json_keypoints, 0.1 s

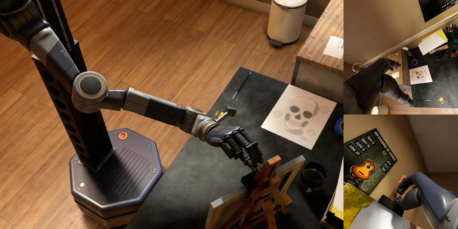R 824 -209 1226, 88 -39 -27, 27 -5 96, 14, tips 15 32 124, 24 62 125, 6 61 125, -10 40 66, -21 39 60. L 589 268 1383, 0 0 -100, -95 -31 0, 96, tips 15 12 123, 21 -106 124, 4 -106 125, -13 -107 122, -28 -104 102. Camera 982 -722 2067, -38 50 -78, 84 53 -7
{"right": {"points": [718.9, -162.0, 1257.9, 819.8, -208.4, 1209.4, 829.1, -210.3, 1242.6], "thumb": [15.1, 31.8, 124.3], "index": [23.5, 61.5, 125.4], "middle": [6.0, 61.1, 125.5], "ring": [-10.2, 40.1, 66.2], "little": [-21.0, 39.1, 60.0]}, "left": {"points": [588.6, 268.2, 1503.1, 533.7, 250.3, 1383.0, 643.9, 286.4, 1383.2], "thumb": [15.0, 12.0, 123.1], "index": [21.1, -105.6, 124.2], "middle": [4.0, -106.2, 125.3], "ring": [-12.6, -106.9, 121.5], "little": [-28.2, -104.3, 102.2]}}

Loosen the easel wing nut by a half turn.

{"right": {"points": [724.3, -165.3, 1257.9, 825.2, -211.5, 1209.1, 834.5, -213.4, 1242.5], "thumb": [15.2, 31.7, 124.3], "index": [23.5, 61.3, 125.5], "middle": [6.0, 61.3, 125.6], "ring": [-10.1, 40.2, 66.3], "little": [-20.7, 39.1, 60.1]}, "left": {"points": [588.4, 268.2, 1503.2, 533.4, 250.2, 1383.1, 643.7, 286.4, 1383.2]}}
